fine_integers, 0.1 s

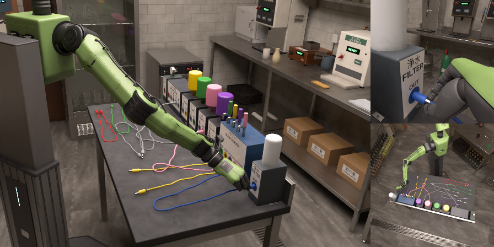R 243 -770 76, 39 -37 -84, -42 -89 19, 0, tips 15 36 124, 16 58 125, 7 43 68, -10 41 61. Base. Camera -832 -1139 845, 78 46 -42, 52 -85 4
24255,-77017,7590,27096,-5285,6840,1,1510,3553,12354,1607,5792,12543,677,4317,6834,-973,4089,6072,0,0,0

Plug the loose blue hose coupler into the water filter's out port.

23851,-76745,7858,27104,-5241,6871,1942,1510,2253,12454,1507,7292,12443,677,4317,7034,-973,3989,6572,13,0,12
